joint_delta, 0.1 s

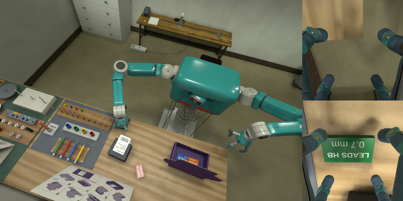R joints 59 86 -62 101 93 -80 -23, 440 -452 41, 0 1 -100, 61 80 0, 86, tips 0 -50 123, 50 0 123, 0 49 123, -50 0 123. L joints 109 83 -83 128 -65 86 -70, 351 266 205, 1 0 -100, -72 -70 0, 86, tips 0 50 123, 50 0 123, 0 -50 123, -49 0 123. Torso joints 361. Base. Camera 793 -191 1077, -51 -11 -85, -34 94 8

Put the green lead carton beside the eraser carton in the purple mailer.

R488493495492492513500501t500499500i501500500m500500500r499500500 L500500500500500500500501t500501500i501500500m500499500r500500500 B500500500
